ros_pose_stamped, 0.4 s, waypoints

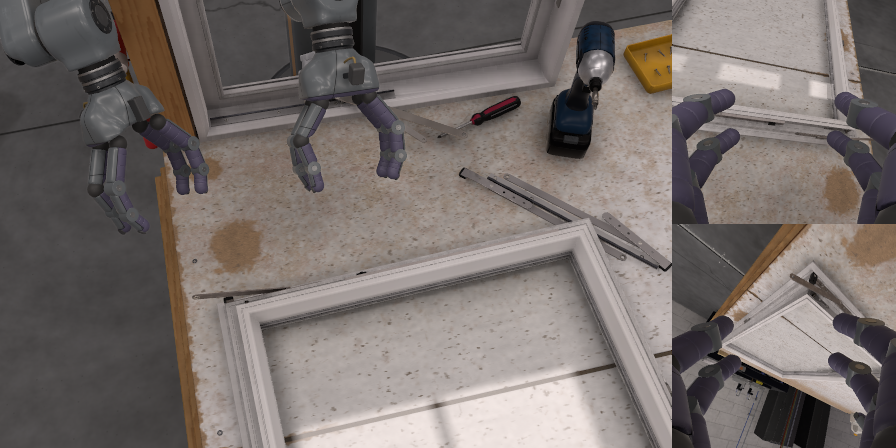R 576 -618 245, 66 2 -75, -40 86 -33, 96, tips 22 -58 176, 22 57 176, -22 57 176, -22 -57 176. L 659 -355 243, 74 -24 -63, -18 -97 16, 96, tips 22 58 176, 22 -57 176, -22 -57 176, -22 57 176. Camera 1207 -642 1181, -45 21 -87, 46 89 -2
right_pose: {position: {x: 0.5756, y: -0.6175, z: 0.2449}, orientation: {x: -0.253, y: 0.900, z: -0.087, w: 0.343}}
right_gripper: {position: 0.0957}
right_thumb: {thumb_x: 0.0221, thumb_y: -0.0579, thumb_z: 0.1764}
right_index: {index_x: 0.0221, index_y: 0.0570, index_z: 0.1762}
right_middle: {middle_x: -0.0221, middle_y: 0.0570, middle_z: 0.1762}
right_ring: {ring_x: -0.0221, ring_y: -0.0570, ring_z: 0.1763}
left_pose: {position: {x: 0.6591, y: -0.3546, z: 0.2431}, orientation: {x: 0.902, y: -0.049, z: 0.414, w: 0.110}}
left_gripper: {position: 0.0956}
left_thumb: {thumb_x: 0.0221, thumb_y: 0.0578, thumb_z: 0.1758}
left_index: {index_x: 0.0221, index_y: -0.0570, index_z: 0.1763}
left_middle: {middle_x: -0.0221, middle_y: -0.0570, middle_z: 0.1763}
left_ring: {ring_x: -0.0221, ring_y: 0.0570, ring_z: 0.1763}

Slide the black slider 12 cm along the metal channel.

right_pose: {position: {x: 0.5757, y: -0.6184, z: 0.1457}, orientation: {x: -0.253, y: 0.900, z: -0.087, w: 0.343}}
right_gripper: {position: 0.0959}
right_thumb: {thumb_x: 0.0221, thumb_y: -0.0573, thumb_z: 0.1766}
right_index: {index_x: 0.0221, index_y: 0.0574, index_z: 0.1762}
right_middle: {middle_x: -0.0221, middle_y: 0.0574, middle_z: 0.1762}
right_ring: {ring_x: -0.0221, ring_y: -0.0574, ring_z: 0.1762}
left_pose: {position: {x: 0.6595, y: -0.3553, z: 0.1443}, orientation: {x: 0.902, y: -0.049, z: 0.414, w: 0.110}}
left_gripper: {position: 0.0960}
left_thumb: {thumb_x: 0.0221, thumb_y: 0.0579, thumb_z: 0.1758}
left_index: {index_x: 0.0221, index_y: -0.0574, index_z: 0.1762}
left_middle: {middle_x: -0.0221, middle_y: -0.0574, middle_z: 0.1762}
left_ring: {ring_x: -0.0221, ring_y: 0.0573, ring_z: 0.1763}
